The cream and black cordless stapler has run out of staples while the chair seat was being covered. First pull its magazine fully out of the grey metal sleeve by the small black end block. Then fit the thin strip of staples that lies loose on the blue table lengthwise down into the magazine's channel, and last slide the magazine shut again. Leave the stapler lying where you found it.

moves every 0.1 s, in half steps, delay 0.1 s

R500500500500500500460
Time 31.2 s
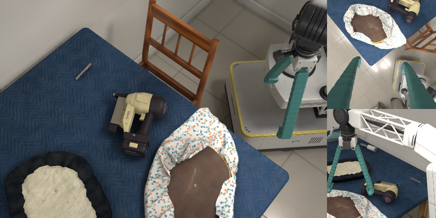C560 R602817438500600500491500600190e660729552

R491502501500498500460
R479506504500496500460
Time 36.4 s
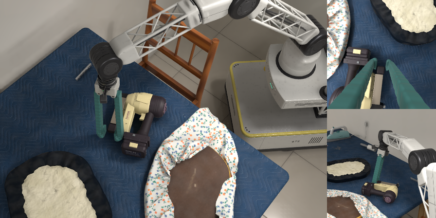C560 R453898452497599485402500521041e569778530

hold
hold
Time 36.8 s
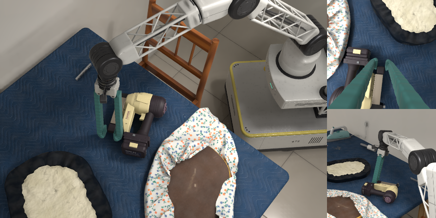C560 R453898452497599485402500520035e569778529

hold
hold
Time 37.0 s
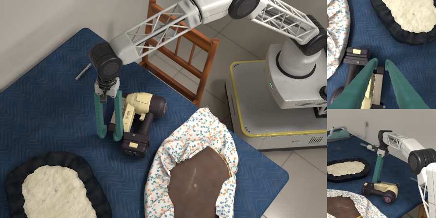C560 R453898452497599485402500520035e569778530

hold
R497500488
R494502471
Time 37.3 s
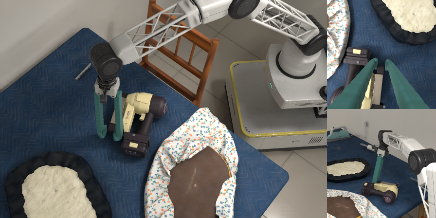C560 R453898451497599485402500520035e568778529

R489502443
R485502429
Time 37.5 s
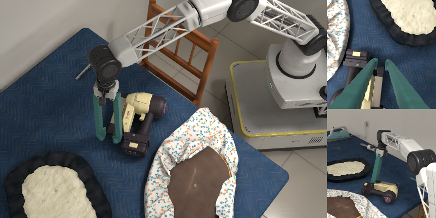C560 R452898448497599485402500520035e568780528

R483504419
R482504417
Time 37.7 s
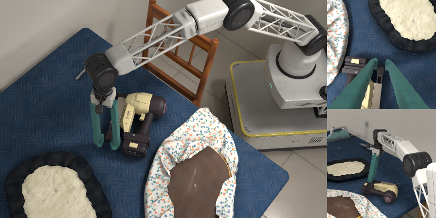C560 R451898440498599486402501521035e564786523

R481504420
R484504428
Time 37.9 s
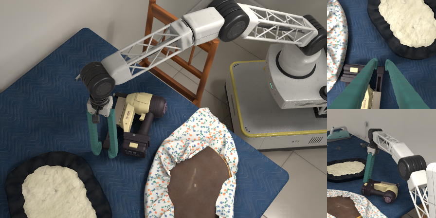C560 R449898431498599486402501521035e561793516

R488502446
R492502465
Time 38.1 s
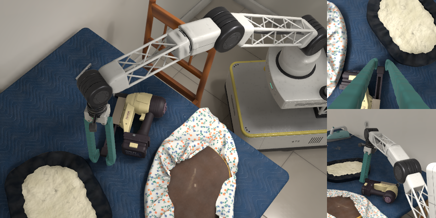C560 R448899424498599486402501521035e557802511

R496502482
hold
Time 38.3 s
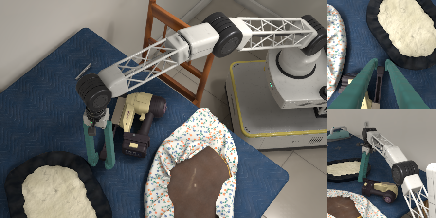C560 R447899421498599485402501521035e556806508

hold
R497500499499500503510
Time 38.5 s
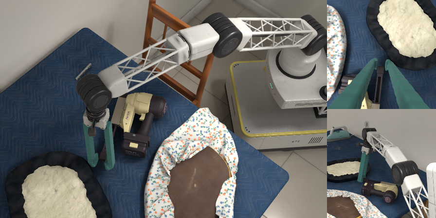C560 R447899421497599485402500521035e556806508

hold
hold
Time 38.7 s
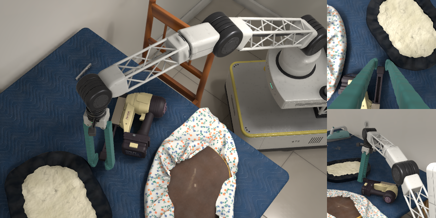C560 R447899421497599485402500521035e556805508

hold
R500500500
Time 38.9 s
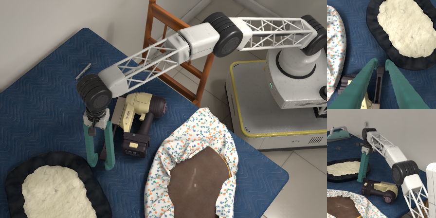C560 R447899421497599485402500521040e556805508

hold
R498486501
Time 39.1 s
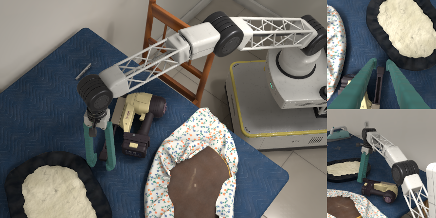C560 R447899420496599485402500521045e557805508

R499464503
R497452514500500500491
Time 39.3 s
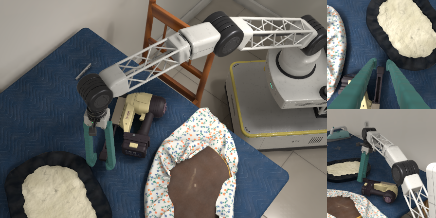C560 R447897421496599485402499521045e557805508

R492456533501502497500
R484470559502506496500
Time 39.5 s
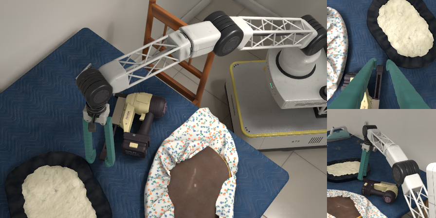C560 R446891423496599485402499521045e557804508

R479480585507508496500
R474484600509510495500
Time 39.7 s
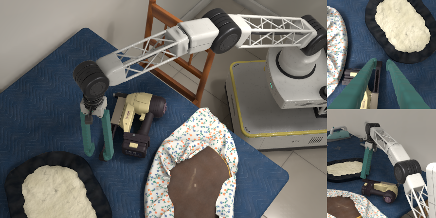C560 R444889430497599486403500524043e555804511

R474492603509510495500
R473496606509510495500
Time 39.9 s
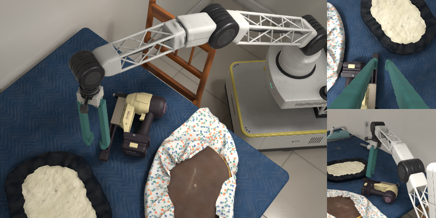C560 R441888441498599489404502527036e553803516

R475494604511512495500
R472500604513512494500
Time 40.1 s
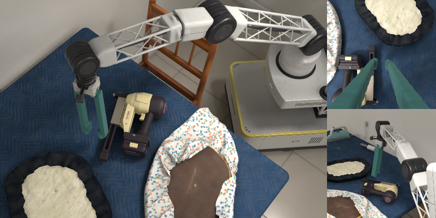C560 R438887452500600491405503531036e551802521

R474500603511512495500
R473502606511512495500
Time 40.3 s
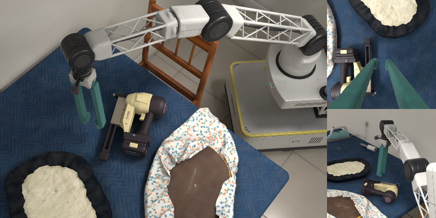C560 R435887463501600495407503535036e548803524

R475500604511512495500
R475504604512512497500
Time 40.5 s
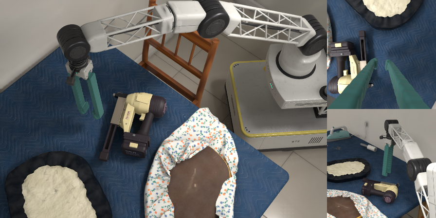C560 R433887475503600498408503540036e546804529

R475498604512512497500
R475498604512510497500
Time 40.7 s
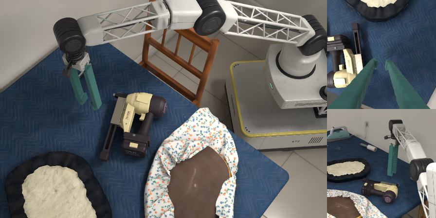C560 R430887486504600501410503544036e543805533

R472504604511510498500
R474498603512512500500
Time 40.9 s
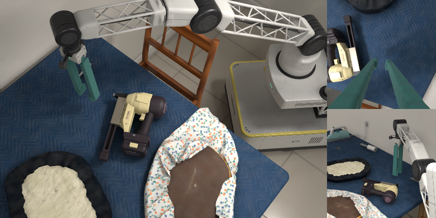C560 R427887497505600504412502548036e540807537

R474502603512512500500
R474512600512510500500
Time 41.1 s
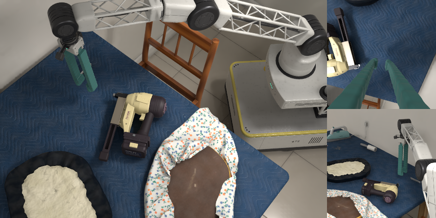C560 R424887508505600507414501552036e538808541

R476516595509508499500
R478524586508504498500
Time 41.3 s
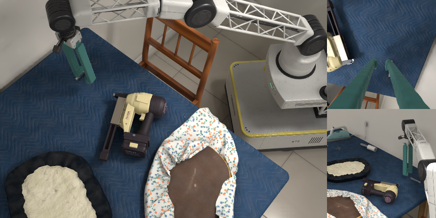C560 R421888519506599510416499555036e536809545

R479534581505502497500
R481534568503502498500
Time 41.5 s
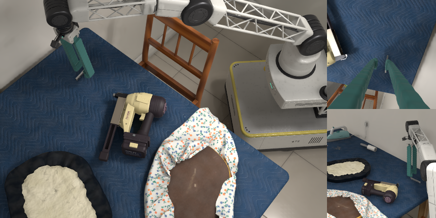C560 R419891528507599511417500556036e534811549

R486526551503500498500
R493516530
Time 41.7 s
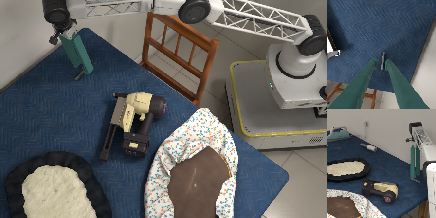C560 R417895535508599512418500557036e531812553

R497506514
R499500503
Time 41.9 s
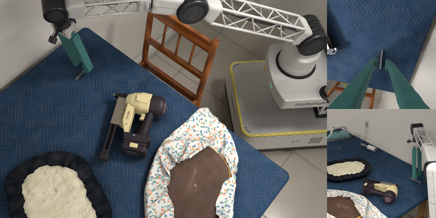C560 R416896538509599512417500556036e530814555

hold
hold
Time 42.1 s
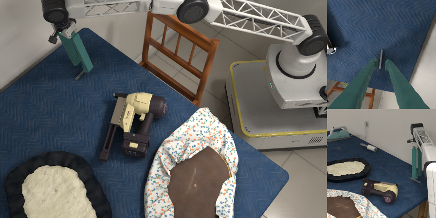C560 R416896538509599513417500556036e530814555

hold
R503514498500500500483
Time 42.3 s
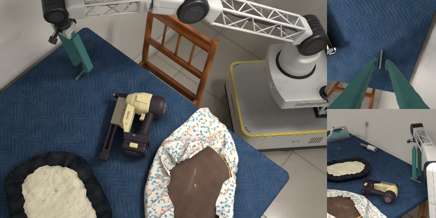C560 R416896538509599513417500556036e530814555

R506528494
R506532494
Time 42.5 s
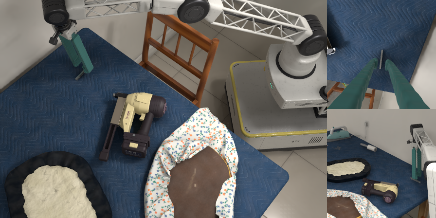C560 R417898538509599513417500556036e531813555

R502528496
R500524500
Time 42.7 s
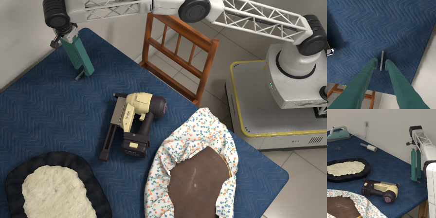C560 R417902537509599513417500556035e532812554

R500520500
R500512500
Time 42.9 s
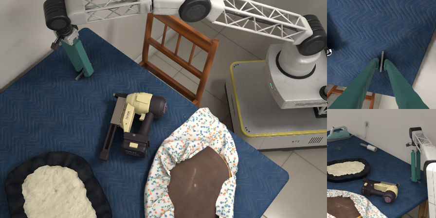C560 R417905537509599513417500556020e532811554

hold
hold
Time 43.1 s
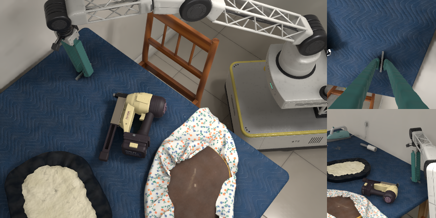C560 R417905537509599513417500556019e533810554

R500504500500500500488
hold
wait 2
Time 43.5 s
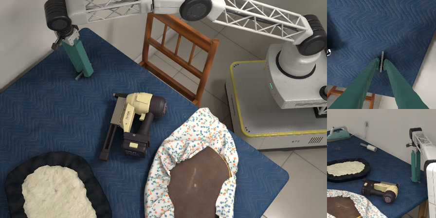C560 R417905537509599513417500556019e533810555

hold
hold
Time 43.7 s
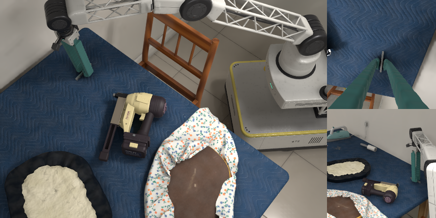C560 R417905537509599513417500556015e533810555

hold
hold
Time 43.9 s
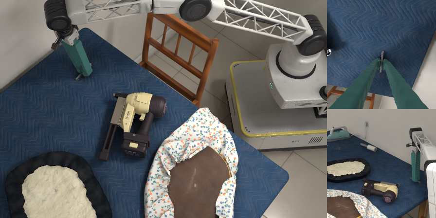C560 R417905537509599513417500556007e533810555

hold
hold
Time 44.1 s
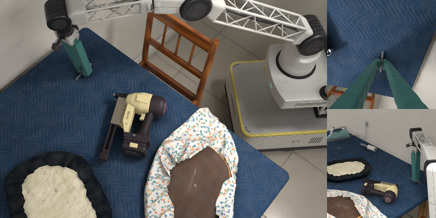C560 R417905537509599513417500556007e533810555

R501476497
R502448492501506502500
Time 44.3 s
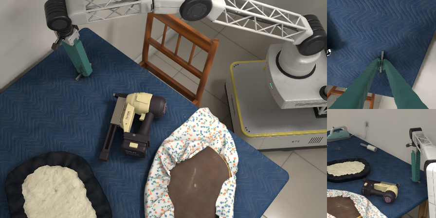C560 R417905537509599513417500556007e533810554

R510424475500522504500
R519418458499536505500
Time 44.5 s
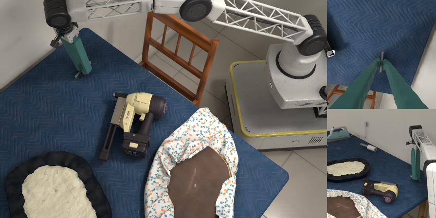C560 R418898536508599513419499559007e533810554

R524418443500548507500
R527426437499556510500
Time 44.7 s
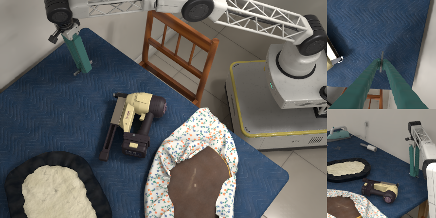C560 R420889530507599511430497571007e534808552

R528444431498564508500
R528458434497568507500
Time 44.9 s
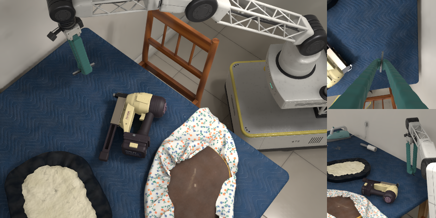C560 R423881523505599510447494585007e537805549

R526482435498568504500
R528486434495568503500
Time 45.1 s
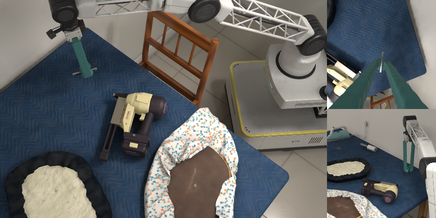C560 R426878516505600508471494595007e539803547

R526496435495568503500
R525498438496568505500
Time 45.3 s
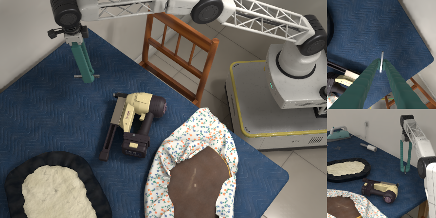C560 R428877509505600506496495600007e541801544

R526500435496568505500
R525500438493568504500
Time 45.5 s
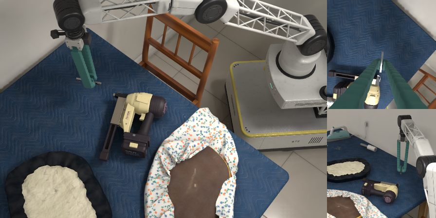C560 R431877501504600504521495598007e544798542

R526498439493568504500
R527496437493568504500
